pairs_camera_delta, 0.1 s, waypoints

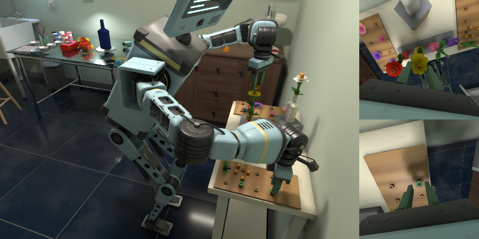R 330 232 834, -2 84 54, -26 52 -82, 30. L 332 -150 1042, -1 84 55, -75 36 -56, 38. Base. Camera 1479, 1 -84 -55

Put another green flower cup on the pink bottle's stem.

R: position x=+0 y=+9 z=+4 rotation rx=-0.1 ry=+0.5 rz=+0.2 | L: position x=+0 y=+5 z=+3 grip=-4 | base forward=-1 left=+0 turn_left=+0.0
